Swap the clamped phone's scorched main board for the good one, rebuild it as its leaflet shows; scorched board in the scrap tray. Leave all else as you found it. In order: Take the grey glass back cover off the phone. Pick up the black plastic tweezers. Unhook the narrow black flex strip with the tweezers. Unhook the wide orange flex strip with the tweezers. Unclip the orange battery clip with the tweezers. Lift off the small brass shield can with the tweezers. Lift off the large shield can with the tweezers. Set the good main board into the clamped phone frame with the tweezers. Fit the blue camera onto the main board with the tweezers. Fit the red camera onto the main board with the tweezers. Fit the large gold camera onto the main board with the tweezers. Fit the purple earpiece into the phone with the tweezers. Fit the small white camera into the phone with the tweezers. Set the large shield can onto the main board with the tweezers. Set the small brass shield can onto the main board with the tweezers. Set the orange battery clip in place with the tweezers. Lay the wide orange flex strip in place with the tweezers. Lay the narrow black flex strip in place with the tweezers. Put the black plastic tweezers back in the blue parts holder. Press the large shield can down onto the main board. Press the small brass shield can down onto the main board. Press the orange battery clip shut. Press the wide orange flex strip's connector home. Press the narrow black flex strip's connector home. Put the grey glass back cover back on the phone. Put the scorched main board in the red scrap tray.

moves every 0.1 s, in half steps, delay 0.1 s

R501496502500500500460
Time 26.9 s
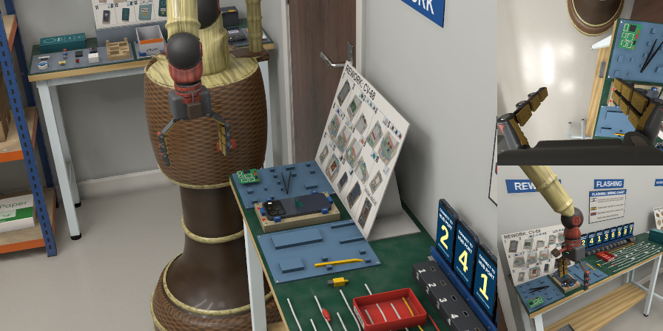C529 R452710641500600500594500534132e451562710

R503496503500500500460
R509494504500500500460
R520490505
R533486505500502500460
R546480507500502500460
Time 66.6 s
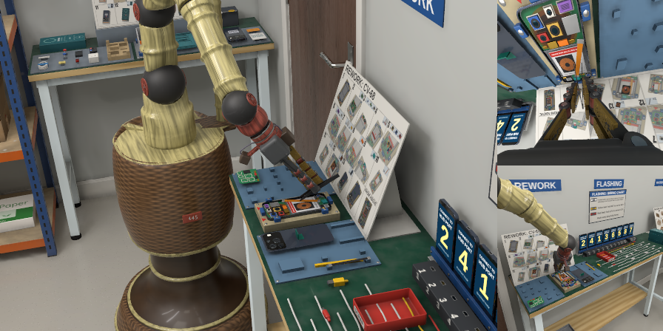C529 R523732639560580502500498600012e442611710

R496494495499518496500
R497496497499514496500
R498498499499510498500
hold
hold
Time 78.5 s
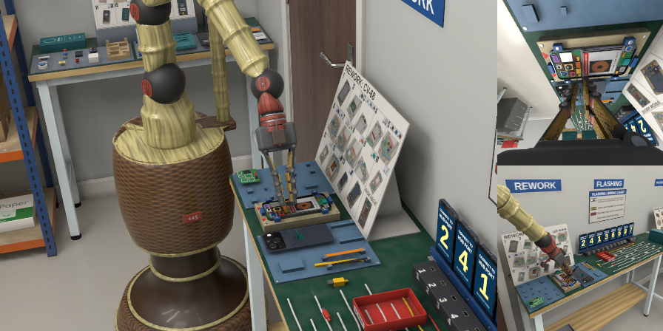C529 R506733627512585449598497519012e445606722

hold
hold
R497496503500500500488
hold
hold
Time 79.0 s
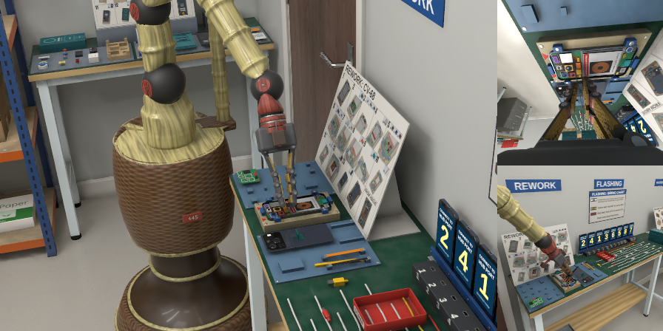C529 R506733627512585449598497519012e445607722

hold
hold
hold
R498496501
hold
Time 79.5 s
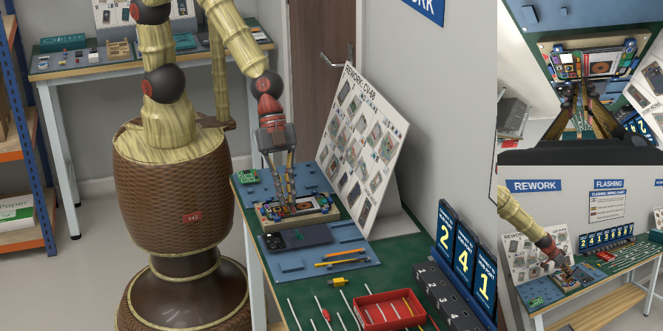C529 R506733627512585449598497519007e445607722

hold
hold
R498494501
R499492498
R499490498
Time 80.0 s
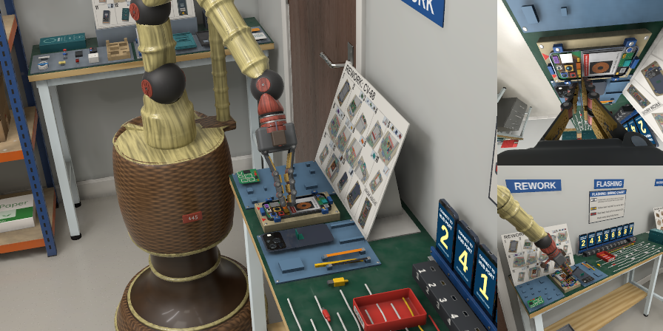C529 R506733627512585449598497519007e445607722

R500494500500502500500
R502494499
hold
hold
hold
R497492503
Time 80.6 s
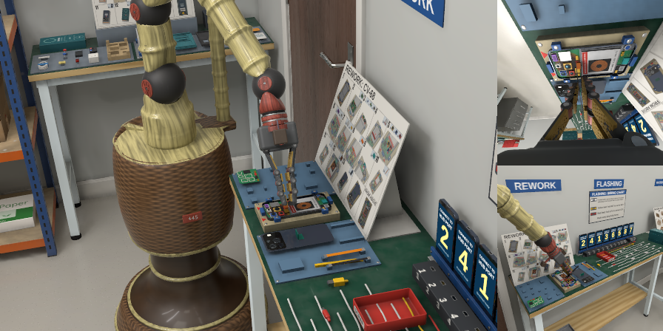C529 R507732626511585449598497518007e445607722

R497488503499500498507
R496484514
R493484527
R490488545
R486494560
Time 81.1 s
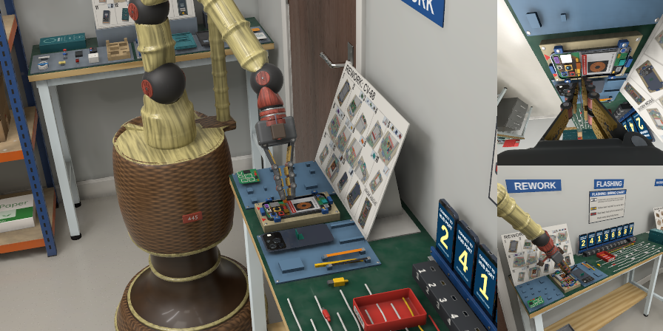C529 R506730630512585449598497518007e443605725

R482502574501500502500
R481506578
R484514572500500500500
R486518560
R491522540
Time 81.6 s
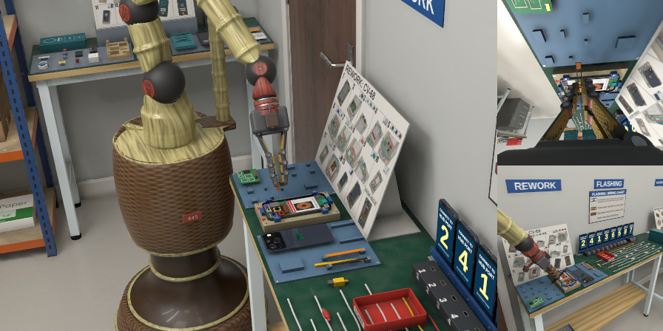C529 R502733651512585448598497518007e434605738

R495524524
R497518511
R497508505
hold
R496498501
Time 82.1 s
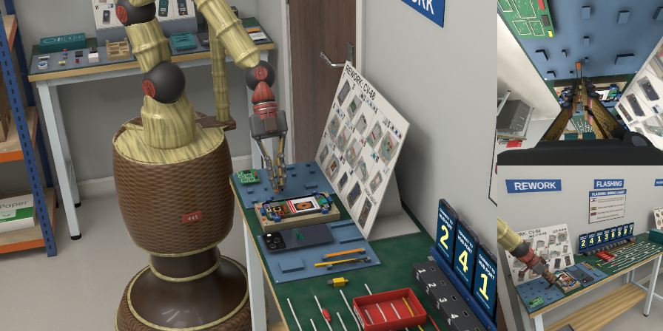C529 R502737654512585449598497518007e435607738

hold
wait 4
R499500502
R497504505
R497504503
R498502501500500500510
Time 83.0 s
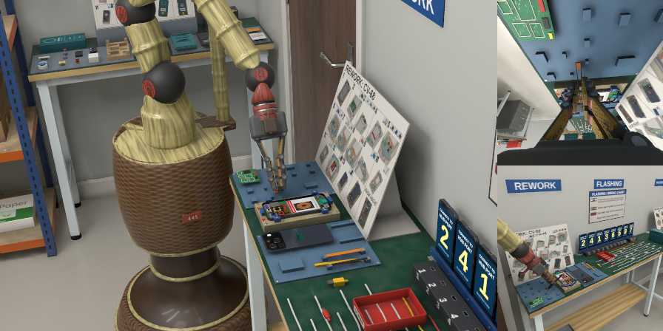C529 R501738654512585449598497518007e435607738

R498498501500500500504
hold
hold
hold
hold
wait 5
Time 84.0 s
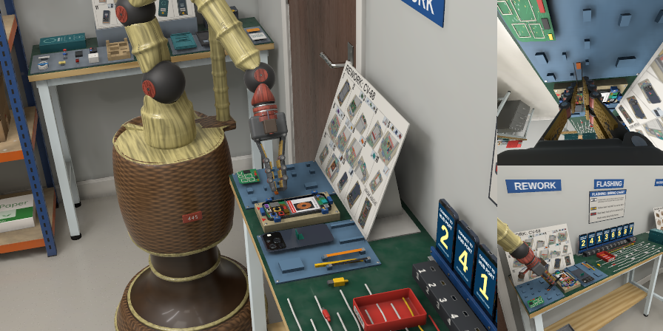C529 R501738654512585449598497518012e435607738

R498492501
R498484501
R500472494
R501464481
R506466457
R510472435498500499500
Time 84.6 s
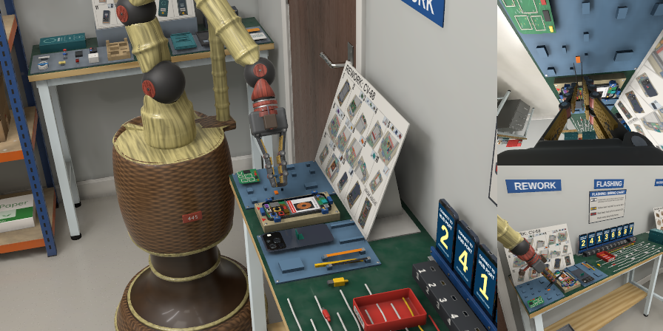C529 R502734652512585449598497518012e434605738

R514482419
R514488413
R512492419
R509494431496502499500
R506498448
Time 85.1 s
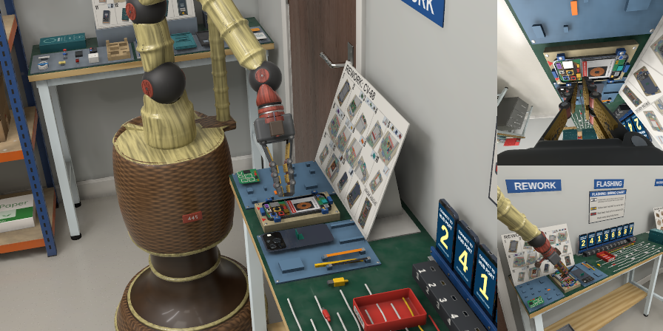C529 R506730631512585448598497518012e442605727

R504502463
R501504481
R500504492e511504486
hold
hold
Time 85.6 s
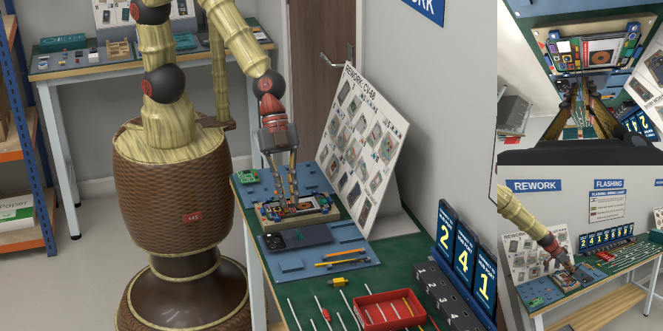C529 R507731622512584447598497517012e446608721

hold
hold
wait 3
R496500501
R496504501
R498506501
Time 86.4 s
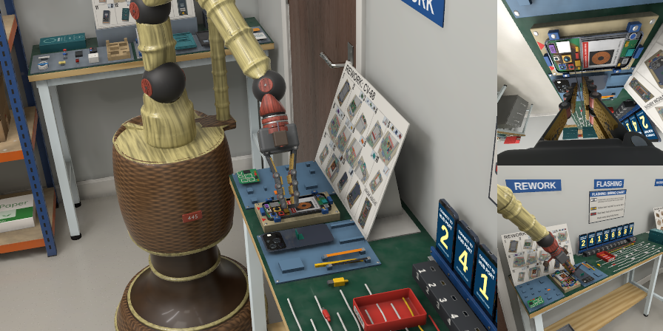C529 R507732622512584447598497517012e446608721

R498502501499500498500
hold
hold
R499498502
R499498502500500500494
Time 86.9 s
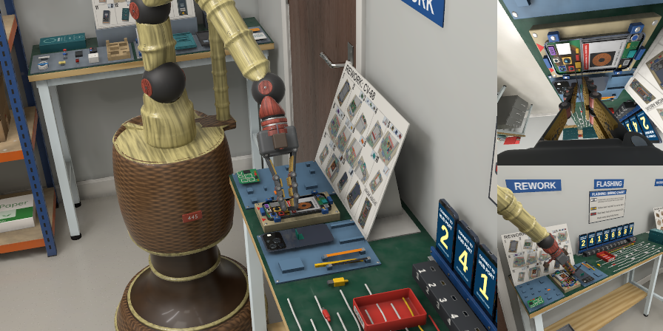C529 R507733622512584447598497517012e446608720

hold
hold
hold
hold
R498496501
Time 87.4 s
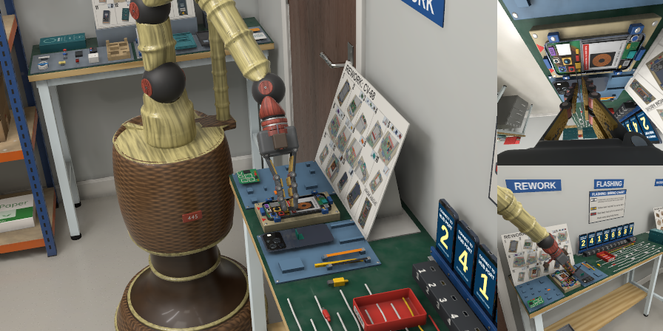C529 R507733622512584447598497517009e446608720

R498496501500500500497
R498496501500500500497
R498496501500500500497
R498494501
R498492501
R498492501
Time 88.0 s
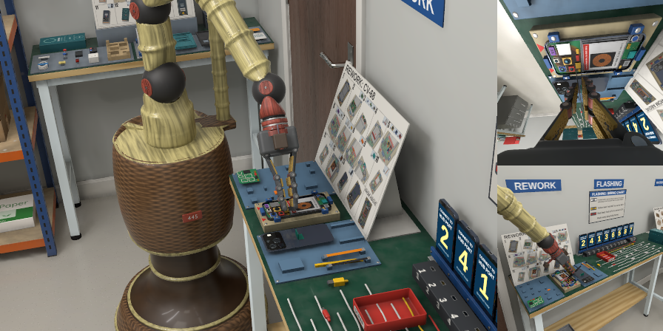C529 R507733622512584447598497518008e446608720

R500494500
R502494499499502498500
hold
hold
hold
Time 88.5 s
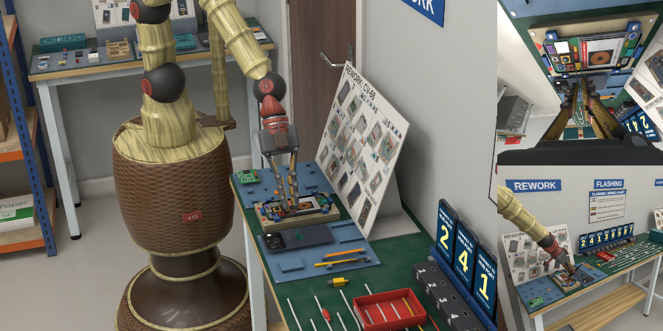C529 R508732622512584446599497517008e446608720

R498492501
R497488503
R490484515
R482484530
R471488550
R463494565
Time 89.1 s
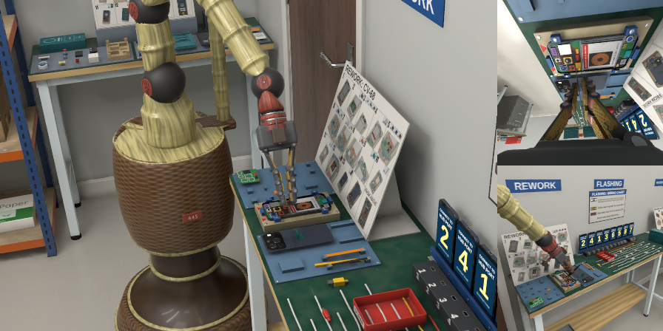C529 R506730625512584446599496517008e444607724

R457500579501500502500
R454504584
R456512576
R464518563
R476524545e486506517
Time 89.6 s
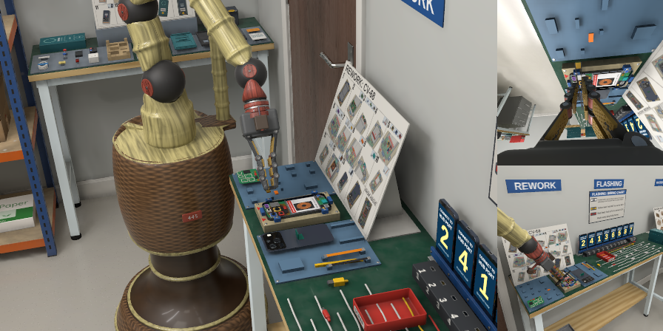C529 R495731645512583446598497517008e432605738

R485526527e499506504
R491520513e505506496
R493510506e507502496
R497502503500500500500
hold
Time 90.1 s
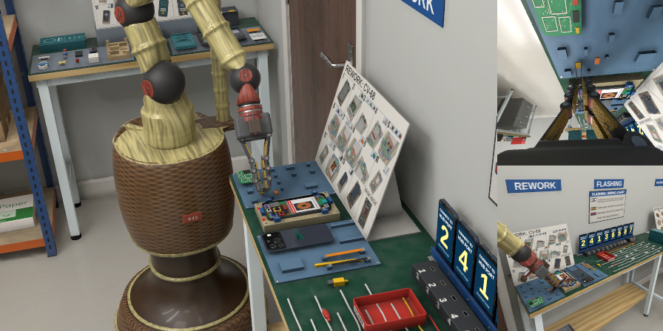C529 R492737652511584446599497517008e430607741

hold
hold
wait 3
R496500501500498500500
R494502502500496500500
R496504501
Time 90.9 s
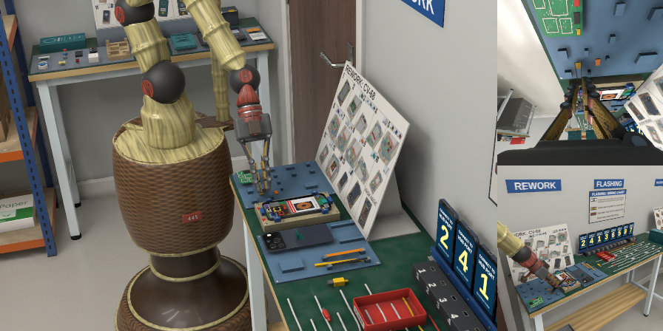C529 R491738652512584447598498518008e430607741

R499502502500500500504
hold
hold
hold
hold
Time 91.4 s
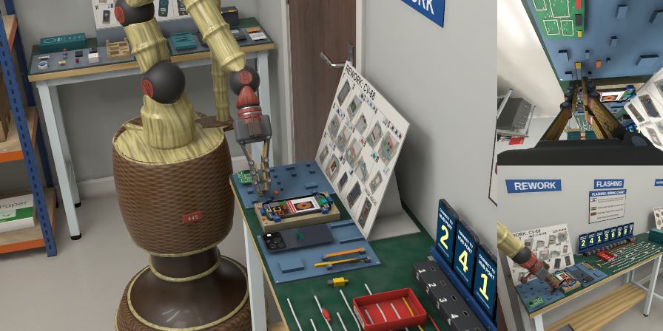C529 R491738652512584447598498518011e430607741

hold
hold
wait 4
R498492501
R498484499499500498496
R502472493
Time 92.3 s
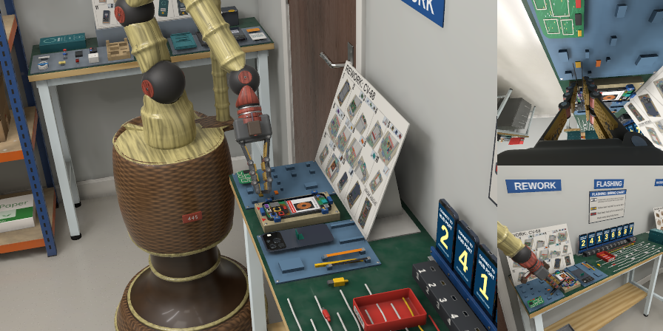C529 R491738652512584447598498518013e430607741

R508464483498500501500
R518464463
R529472443498500501500
R537480429496500499500
R542488423
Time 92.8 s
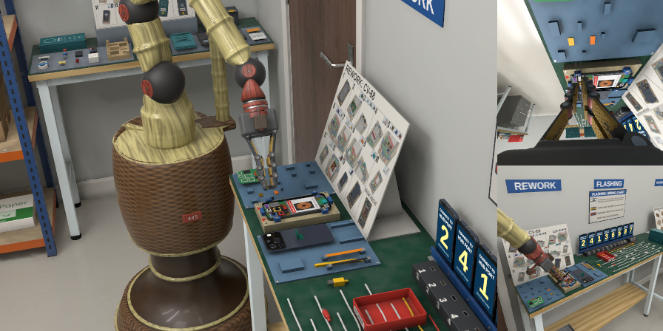C529 R497730642512583446598498519008e433604737

R538492430496500499500
R531496441
R522500456
R516504468
R506506484
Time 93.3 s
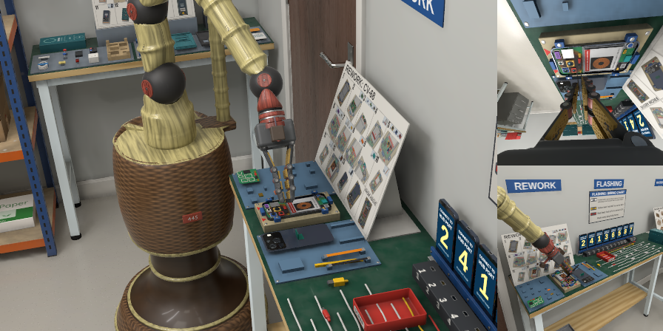C529 R506731626512582444598498518008e443607725

R501506496
R498500501498500499500
hold
hold
hold
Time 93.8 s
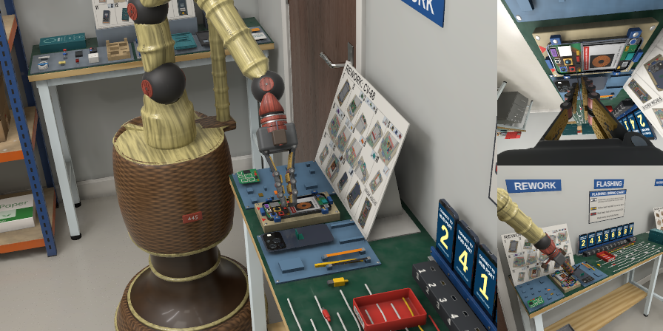C529 R507732624512582443598498518008e444609723

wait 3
R499500502
R499504502
R498504501
R498502501
R498500501
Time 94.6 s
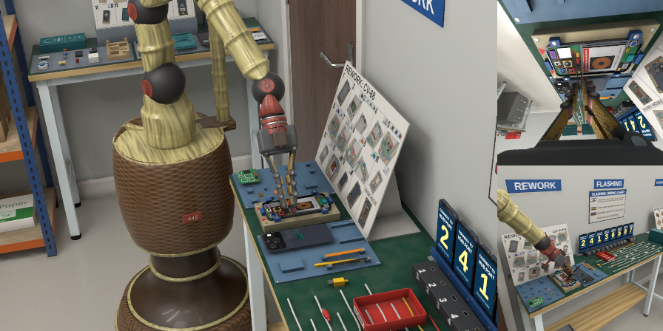C529 R507733624512582443598498518008e445610723

hold
hold
R496496501501498502495
hold
R498496501500500500500
